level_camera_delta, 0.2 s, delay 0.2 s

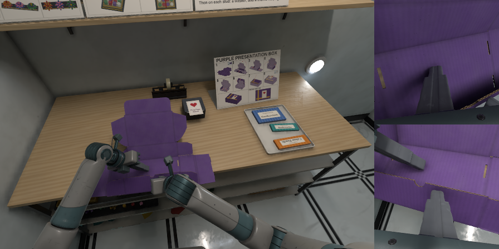R -108 721 319, -35 81 48, 93 24 27, 0. L -190 760 387, 44 87 22, 89 -46 4, 0. Base. Camera 1577, 0 76 65, 100 0 0

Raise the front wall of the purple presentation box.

R504493457517510488500 L501512500500500501500 B500500500
